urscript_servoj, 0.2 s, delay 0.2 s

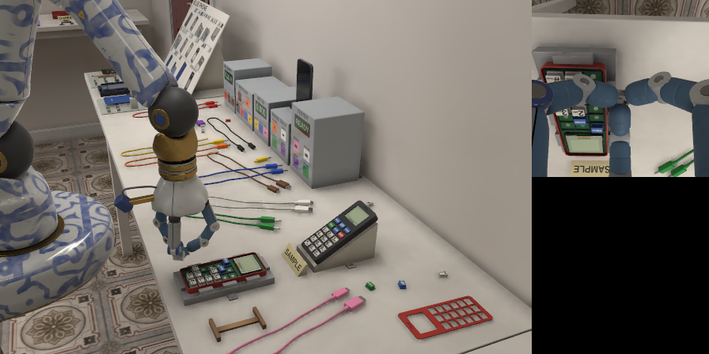R joints 10 12 -29 129 9 41 -107, 328 -198 47, 0 0 -100, 46 89 0, 8, tips 0 -11 132, 12 6 133, -11 6 133. Torso joints 457. Base. Camera 188 -949 567, 32 83 -45, 93 -36 0
servoj([0.1705, 0.2055, -0.5036, 2.2582, 0.1523, 0.7093, -1.8716])
rq_move(240)
set_thumb([0.000, -0.011, 0.132])
set_index([0.012, 0.006, 0.133])
set_middle([-0.011, 0.006, 0.133])
set_torso([0.457])
set_base([0.000, 0.000, 0.0000])

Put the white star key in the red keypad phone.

servoj([0.2361, 0.2566, -0.5114, 2.2289, 0.1832, 0.6938, -1.9477])
rq_move(255)
set_thumb([0.000, -0.003, 0.126])
set_index([-0.001, -0.001, 0.123])
set_middle([0.001, 0.000, 0.124])
